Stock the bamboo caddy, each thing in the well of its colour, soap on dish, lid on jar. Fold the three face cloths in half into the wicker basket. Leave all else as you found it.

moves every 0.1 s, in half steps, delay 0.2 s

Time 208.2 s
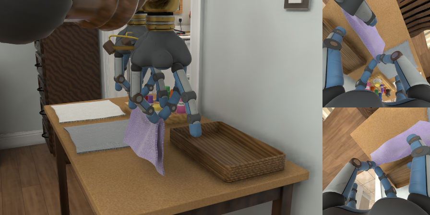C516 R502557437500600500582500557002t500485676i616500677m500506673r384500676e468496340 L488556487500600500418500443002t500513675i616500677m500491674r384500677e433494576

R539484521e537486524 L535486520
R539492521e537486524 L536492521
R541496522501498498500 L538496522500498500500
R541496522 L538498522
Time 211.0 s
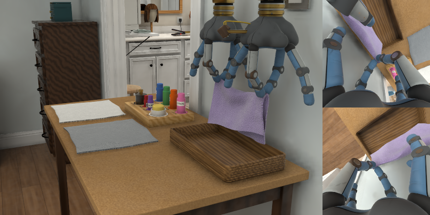C516 R567554469499600500577501564002t500485676i616500677m500506673r384500676e506479386 L548554518500600499423499436002t500513675i616500677m500491674r384500677e453474561

R506522506 L502524504
R499522502 L499520502
R497520501 L497518501
R497518501 L496516499
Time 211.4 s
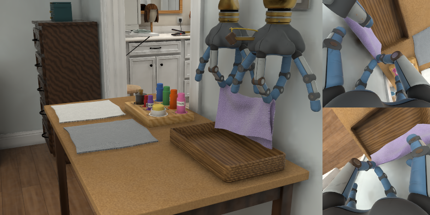C516 R571559471499600500577501564002t500485676i616500677m500506673r384500676e506480389 L551559520500600500423500436002t500513675i616500677m500491674r384500677e453475558

R497512501 L494512501
R497508501 L496508502
hold
R496500502 L496500499
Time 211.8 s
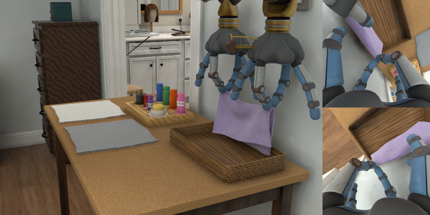C516 R571563471500600500577500564002t500485676i616500677m500506673r384500676e506482389 L551563520500600500423500436002t500513675i616500677m500491674r384500677e453477557

hold
hold
hold
hold
